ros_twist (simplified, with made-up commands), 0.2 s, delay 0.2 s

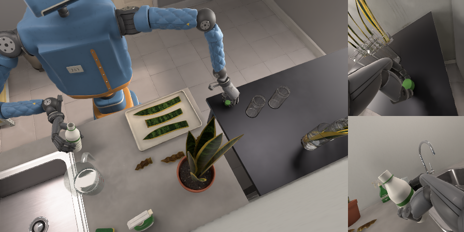R 456 -100 269, 62 71 -33, 78 -53 33, 37, tips 16 17 123, 26 69 125, 6 73 125, -15 76 121. L 329 698 20, 0 0 -100, -77 -64 0, 22, tips 15 -24 123, 25 -64 125, 6 -62 124, -13 -42 58. Camera 893 224 1134, -45 11 -89, 27 96 -1

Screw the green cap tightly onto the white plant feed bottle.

right_twist: {linear: {x: -0.001, y: -0.002, z: 0.000}, angular: {x: 0.00, y: 0.00, z: 0.00}}
right_gripper: {position: 0.022}
right_thumb: {thumb_x: 0.000, thumb_y: 0.000, thumb_z: 0.000}
right_index: {index_x: 0.000, index_y: 0.000, index_z: 0.000}
right_middle: {middle_x: 0.000, middle_y: 0.000, middle_z: 0.000}
right_ring: {ring_x: 0.000, ring_y: 0.000, ring_z: 0.000}
left_twist: {linear: {x: 0.002, y: -0.020, z: 0.195}, angular: {x: 0.00, y: 0.00, z: 0.00}}
left_gripper: {position: 0.008}
left_thumb: {thumb_x: 0.004, thumb_y: -0.008, thumb_z: -0.004}
left_index: {index_x: 0.000, index_y: 0.004, index_z: -0.005}
left_middle: {middle_x: 0.000, middle_y: 0.005, middle_z: 0.000}
left_ring: {ring_x: -0.001, ring_y: -0.005, ring_z: -0.005}
